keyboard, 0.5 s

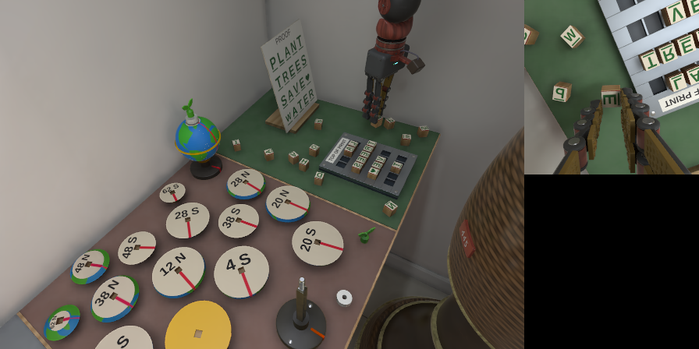R 267 515 707, 0 100 1, -83 0 -56, 21. Base. Camera 602, -6 72 69, 100 8 0

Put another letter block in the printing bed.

> d3 r5 s81 q49 x8
